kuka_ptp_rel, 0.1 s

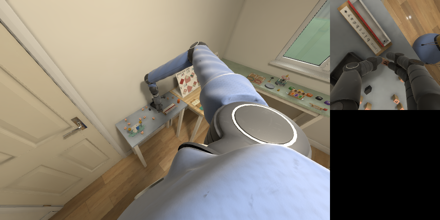R joints 85 50 -123 80 -67 4 -17, 698 -550 69, -22 -10 -97, -74 67 10, 11, tips 0 -19 177, 15 12 177, -15 18 179. Torso joints 923. Base. Head -43 49. Camera 115 -63 935, 48 -45 -76, -68 -73 0

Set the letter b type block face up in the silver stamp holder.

PTP_REL {A1 0.03, A2 0.66, A3 0.71, A4 -0.25, A5 -0.85, A6 0.43, A7 2.97}
GRIP(0.0)
